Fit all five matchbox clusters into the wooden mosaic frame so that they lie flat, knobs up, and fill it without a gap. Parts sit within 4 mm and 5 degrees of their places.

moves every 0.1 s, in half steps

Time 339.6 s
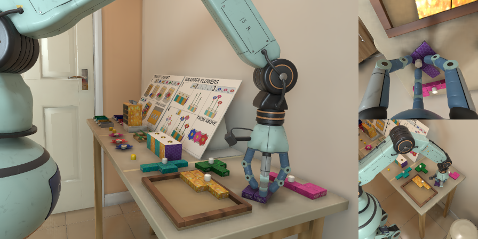C510 R549561394500600500533500594029t500477646i520511646m481511647e488436390

R499506502
hold
Rm499501500
hold
Rt500505500i496498500m505497500
R500498500t500511500i491494500m510495500
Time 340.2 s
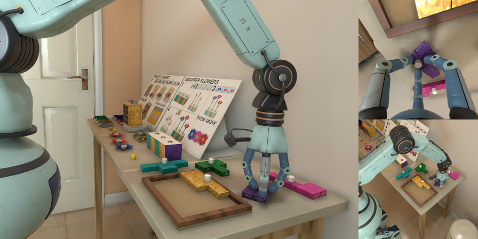C510 R549561394501600500533500594025t500479646i518511646m482510647e488436390

R500496500
Rt500508497i489493495m511494495
Rt500516491i479488486m521487485
Rt500521486i473485479m527484478
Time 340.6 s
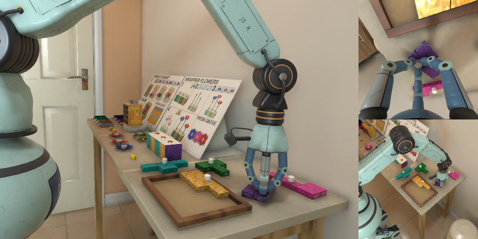C510 R549561394500600500533500594010t500487645i512506645m489506645e488436390

Rm526485480
R500498500t500521488m526485480
R500492500
R500478500
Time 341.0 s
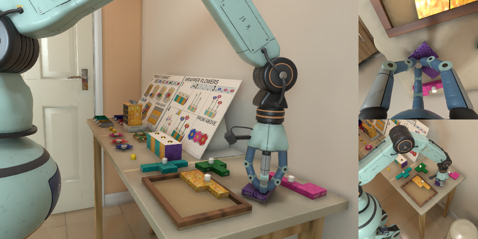C510 R548560394500600500533500594009t500488645i511506645m489506645e487436390

R495462496500496500500t500520488
R475450487500480500500
R447450476499462502500
R425466465499446502500
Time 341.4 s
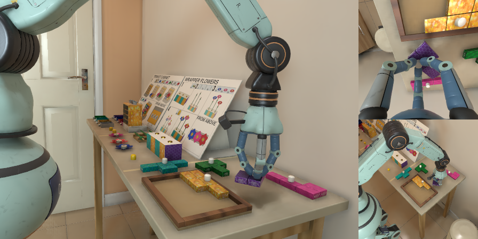C510 R541550390500600500514500599009t500488645i511506645m489506645e481427389

R413484458500436500500
R408496454500432500500
R407500455499432502500
R410502458499434502500
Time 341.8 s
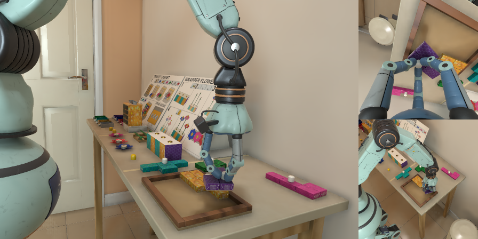C510 R521549380501600500464500593009t500488645i511506645m489506645e471416385

R414506459499436502500
R436516470499452502500
R459524481499468502500
R484520491499484502500
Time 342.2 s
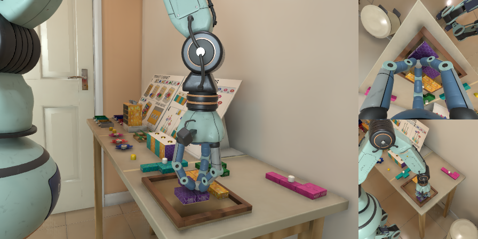C510 R509552375501600500438500578009t500488645i511506645m489506645e467413382

R495512496
hold
R500502500
hold
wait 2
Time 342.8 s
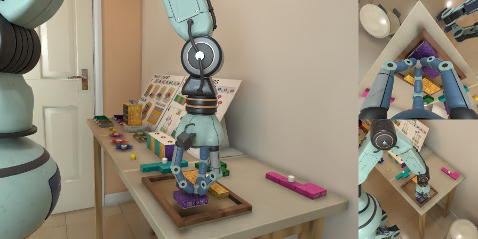C510 R508554374500600500436500577009t500488645i511506645m489506645e468414382

R500506503
R500512503502498501500
R502516501
R500516500
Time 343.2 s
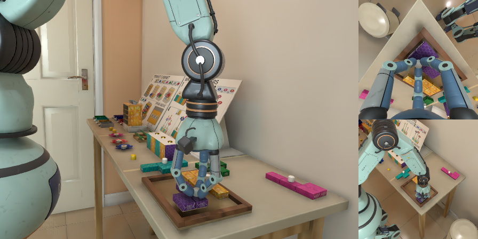C510 R509556375499600500435499576009t500488645i511506645m489506645e470416382

R498518499
R498518496
R500514494
R500510497
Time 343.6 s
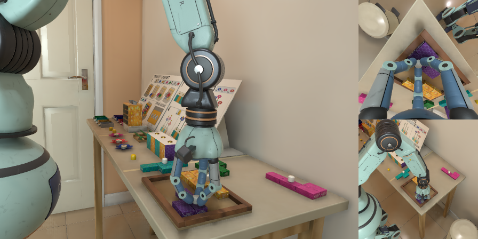C510 R508559374499600501435499576009t500488645i511506645m489506645e473418381

R500506500
hold
R500502500
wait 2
Rt500511495i486492492m514492492
R500500500t500501500i499500500m501500500
Rt500498500i502501500m498501500
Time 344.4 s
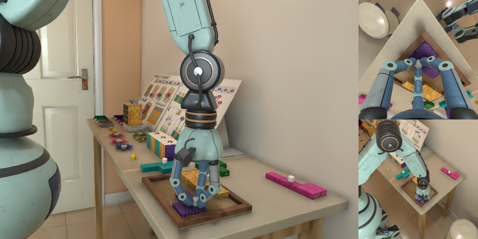C510 R508560374500600501435499576011t500487646i512507645m489507646e473418381

Rt500496500i503502500m497502500
Rt500493500i506503500m494503500
R500498500t500491500i507504500m493504500
R500480500t500492501i505503501m492505501
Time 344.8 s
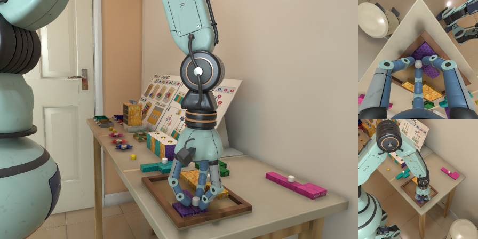C510 R508560374499600501435499576023t500480646i517510645m484509646e473418381

R507460504t500496501m496503501
R534454521t500500501m499501501
R566462540
R588478551m501499500
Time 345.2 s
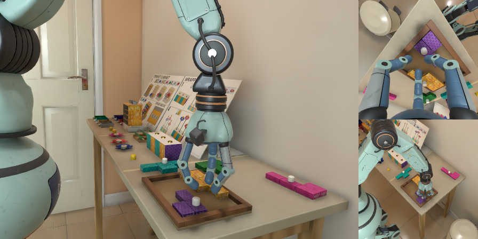C510 R515551378500600500435499576030t500477647i520511646m480512647e470415383

R595492554
R594500556
R596500557
R596500557
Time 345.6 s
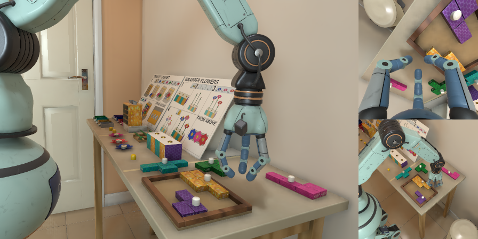C510 R534550389499600500435499576030t500477647i520511646m480512647e478424389

R597500556
R595502554
R594502556
R594504556500500497500
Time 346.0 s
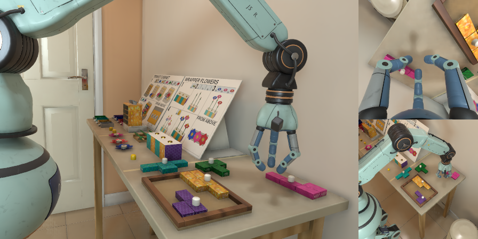C510 R557550403499600500436499576030t500477647i520511646m480512647e488437394

R590508552
R566520537
R540528524
R519522511
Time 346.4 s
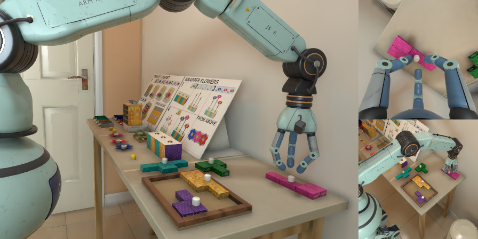C510 R572554411499600499436500576030t500477647i520511646m480512647e495453398

R506512502
hold
R500502500
hold
R500502500
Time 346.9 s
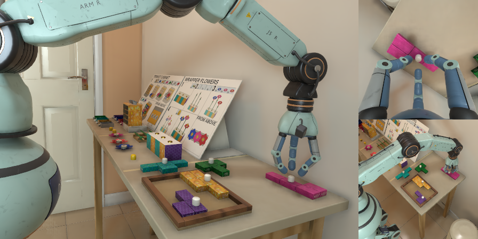C510 R573556412500600500436500576030t500477647i520511646m480512647e496455398

hold
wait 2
R500508497
R498518496
R498522496
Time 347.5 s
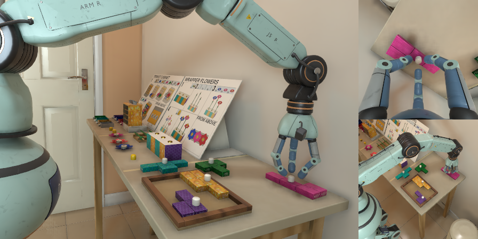C510 R572558411500600500436500576030t500477647i520511646m480512647e496455398

R498520499
R500516500
R500510500
hold
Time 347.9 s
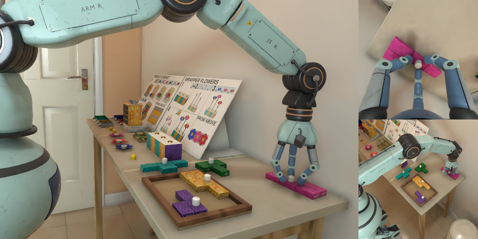C510 R572561411500600500436500576030t500477647i520511646m480512647e497457398

hold
R500498500t500506500i495498500m505497500
R500496500i496498500m504498500
Rt500507497i491495496m509495496
Rt500515493i481489490m520489489
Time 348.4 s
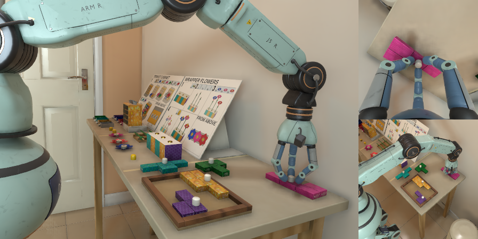C510 R572561411500600500436500576019t500483646i516509646m485509646e497457398

Rt500504501i497498501m503498501
Rt500499501i501501501m499500501
R500498500t500508496i490494494m510494494
R500494500t500517488i478487483m522487483
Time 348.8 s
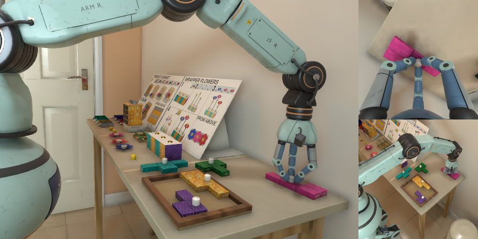C510 R572560411500600500436500576013t500485646i513508646m488507646e497457398

R500478500t500520487i476486481m524486481
R496460499500506500500
R480452496500528500500t500518489i478487484
R461454493500552500500m522486483
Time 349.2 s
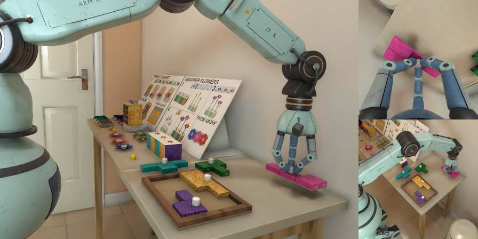C510 R571555411500600500439500579009t500487644i511507643m490506644e494450398

R450468492500568500500
R445482490502574501500
R445494490502574501500
R445498488499576502500
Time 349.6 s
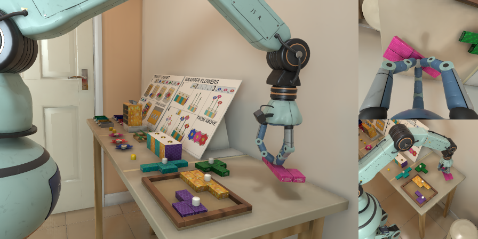C510 R559549409501600500492500600009t500487644i511507643m490506644e488437397

R444498489499576502500
R445498490502574501500
R445500490502574501500
R447500489500574503500
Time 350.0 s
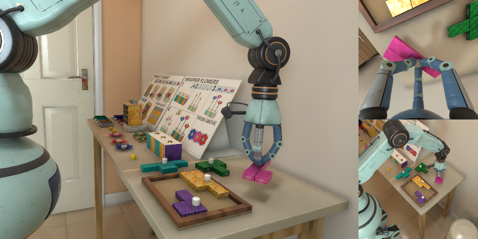C510 R547549406501600500547500588009t500487644i511507643m490506644e482429396

R444500489499576502500
R445500490500576500500
R444500489500576500500
R444500489502576501500
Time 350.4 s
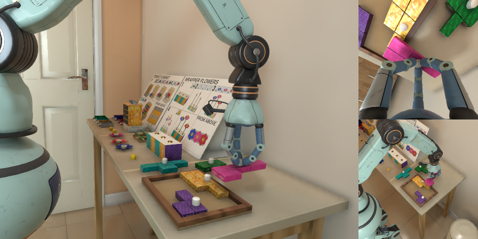C510 R535549404501600500587500549009t500487644i511507643m490506644e476422395

R445500490502576501500
R447500489500574500500
R444500489499574502500
R445500490500574503500
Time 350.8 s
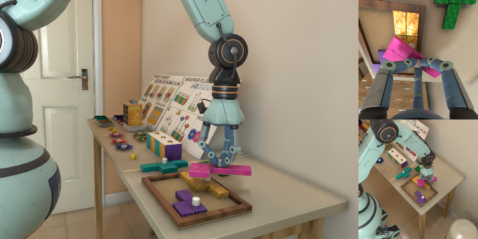C510 R523549402500600500600500494009t500487644i511507643m489506644e470417394

R445500490502574501500i479486484
R444500489500576500500
R445504490500574500500
R451508490502568501500
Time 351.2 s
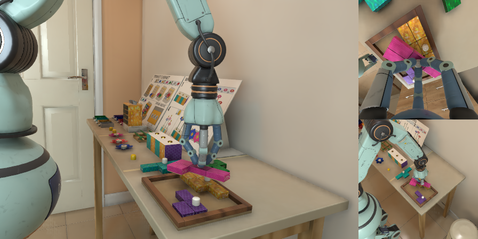C510 R511549399501600500582499442009t500487644i511506643m490506644e465412394

R461516491500554503500
R473520495499538502500
R486518498500520500500
R496512499
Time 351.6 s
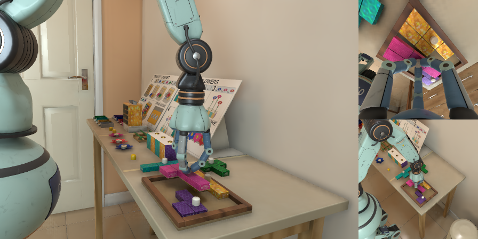C510 R505553398500600500561500420009t500487644i511506643m490506644e465413393

hold
R500502500500500500500
hold
hold
hold
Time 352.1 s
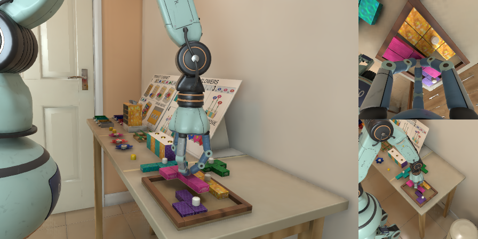C510 R504553398500600500560500420009t500487644i511506643m490506644e466413393

R502504501502502501500
R503508500503504505500
R503510500
R501510498
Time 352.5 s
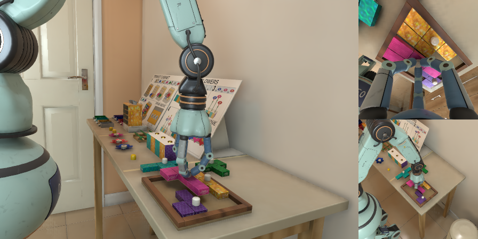C510 R505555398498600502559503419009t500487644i511506643m490506644e468414393

R498510499
R497510500
R499512502500502500500
R500516503500504500500
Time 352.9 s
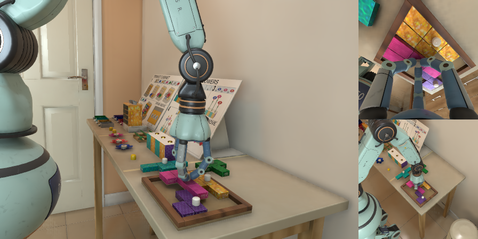C510 R504557398497600502558503419009t500487644i511506643m490506644e469416393

R499516504500504500500
R499512504
hold
R500502500
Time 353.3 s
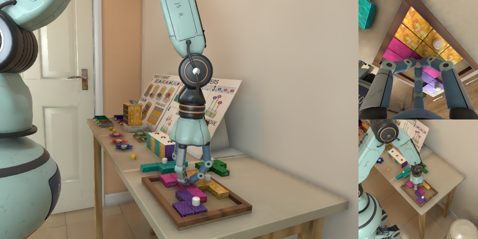C510 R504560399497600502557503418009t500487644i511506643m490506644e471417394

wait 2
Rt500510495i489492493m512493493
R500500500t500499500i499500500m501500500
Rt500498500i502501500m498501500
Rt500496500i503502500m497502500
hold
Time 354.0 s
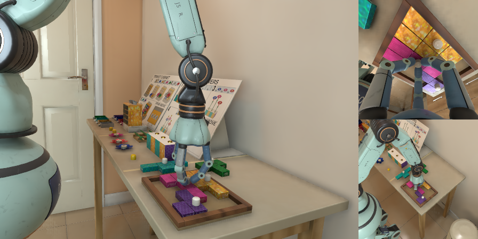C510 R504560399498600502557503418014t500484645i513508644m487507644e471417394

R500498500
R500482500t500498501i502501501m497501501
R499466504t500497502i503502502m496502502
R490460528500490500500t500496501i504502502m495502502
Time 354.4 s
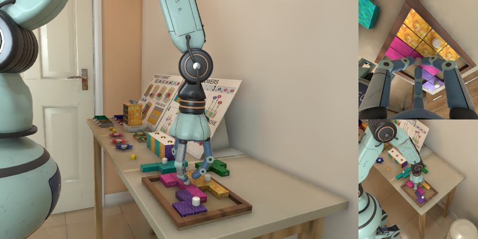C510 R504556399498600502557503418020t500481645i515509645m485509645e468415394

R479464556501478498500t500497501i504502502m496502502
R470476579500470497500
R466490587498468499500t500499501
R465498591500466500500m499501500
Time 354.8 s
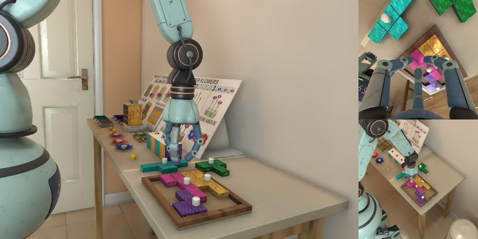C510 R498550414499600500572501431028t500478646i519511646m481511647e461411400

R464502593500464500500t500499500
R465506588501466498500
R467510582501470498500
R477518559500478500500
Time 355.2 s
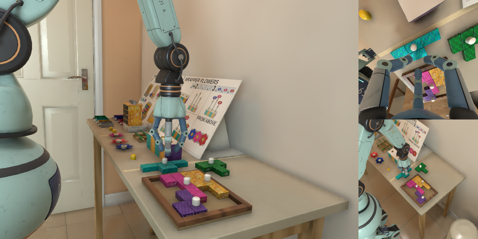C510 R491552433500600500587500451029t500477647i519511646m480511647e458412410

R488526537500486500500
R496522515
R499512504
hold
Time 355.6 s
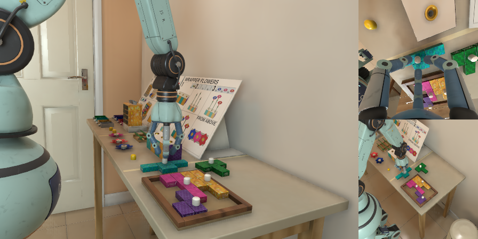C510 R489556438500600500590500457029t500477647i519511646m480511647e460415414

R500502500
hold
hold
hold
R500508497
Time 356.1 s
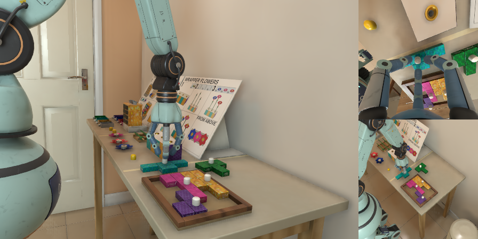C510 R489556438500600500590500456029t500477647i519511646m480511647e460415414

R498518496
R498520496
R498518499
R500514500
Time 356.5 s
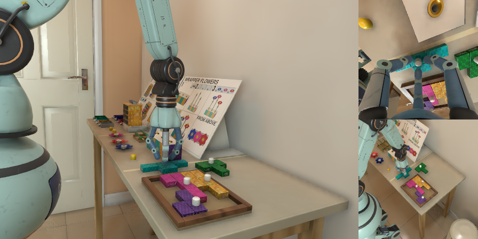C510 R489560437500600500590500456029t500477647i519511646m480511647e462417416

R500508500
R500504500
hold
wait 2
Rt500512500i491495500m510494500
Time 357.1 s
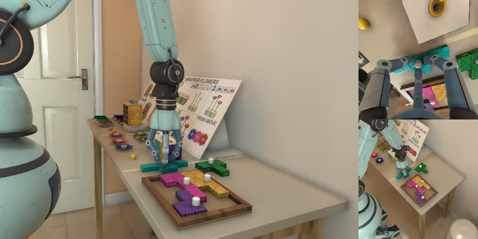C510 R489561437500600500590500456029t500477647i519511646m480511646e463418416

Rt500506498i493496497m507496497
R500498500t500514494i482490491m518490491
Rt500515492i480489488m519489488
R500500500i482490490
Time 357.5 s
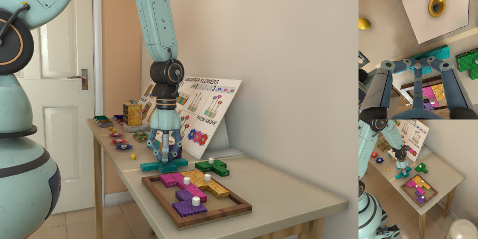C510 R489561437500600500590500456010t500486644i511506644m489506644e463418416

Rt500514494m518490490
Rt500514493i482489489m519490489
Rt500515492i481488487m520489488
Rt500516491i479488486m520489486
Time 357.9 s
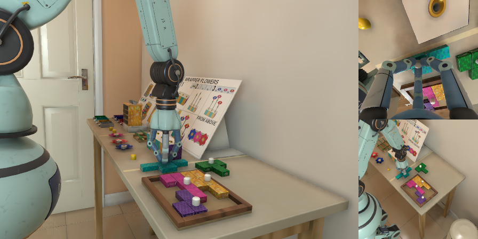C510 R489561437500600500590500456010t500486645i511506645m489506645e463418416

Rt500517491i478488485m521488486
R500498500t500518490i477487484m522488485
R500496500i477487483m523487483
R500488500t500519489i476486483m524487483
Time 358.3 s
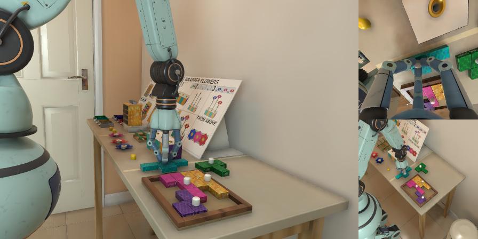C510 R489561437500600500590500456009t500487645i511506645m489506645e463418416

R500472500t500520488i475486481m525486482
R501458490500488500500
R502448470500470500500t500521488i474485481m525486481
R503454453500452500500
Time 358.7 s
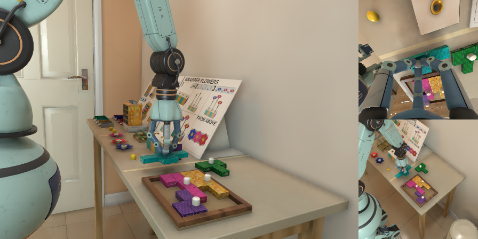C510 R489554436500600500593500462009t500487645i511506645m489506645e457412411

R502472439499440502500
R504488433499434502500
R504496433500432500500
R504498433498430499500
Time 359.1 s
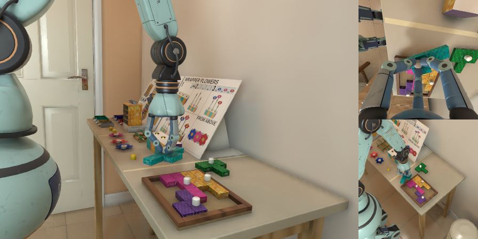C510 R490548422500600500600500507009t500487645i510506645m489506645e455408403

R505500431498430499500
R503500432497430500500
R503500432497430500500
R504500433498430499500
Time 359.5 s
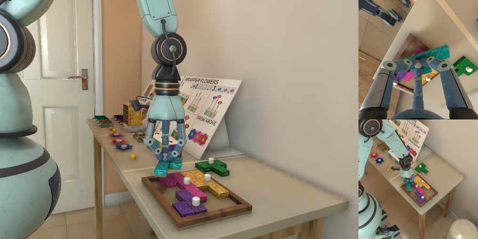C510 R491548406500600500579500561009t500487645i510506645m489506645e456407396

R504502436498434499500
R502506444497444500500
R501510459499458502500
R502512476500474500500
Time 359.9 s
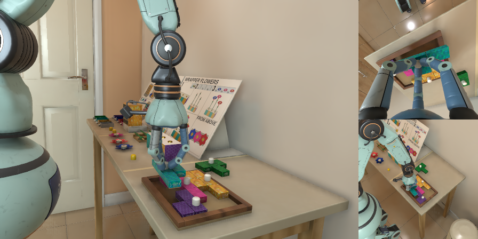C510 R491550394500600500548500588009t500487645i510506645m489506645e457407391

R502510488498488499500
R500506497
R499504502
hold
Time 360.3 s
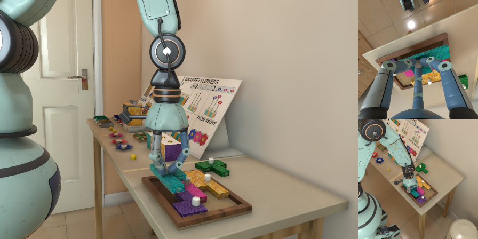C510 R491551393500600500543500590009t500487645i510506645m489506645e459408391

hold
hold
hold
R500506500499498502500i474484480
R502512501
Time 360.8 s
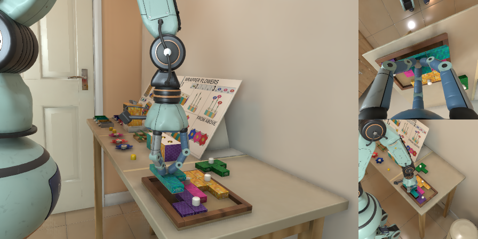C510 R491552393500600499543501590009t500487645i510506645m489506645e459408391

R502518501
R500520500
R500516500
R500510500
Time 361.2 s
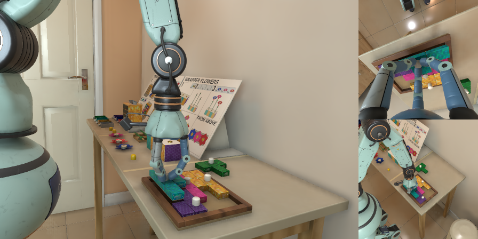C510 R492555393499600499542501591009t500487645i510506645m489506645e463411392

R500510500
R500510500
R500514500
R498516499
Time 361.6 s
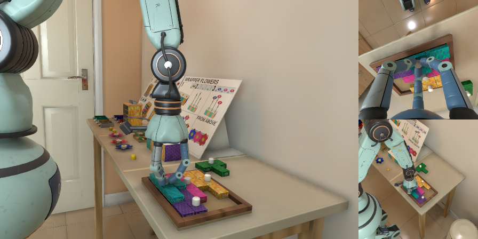C510 R492558393500600499543501591009t500487645i510506645m489506645e465412392

R500514500
R500510500
R500506500
hold
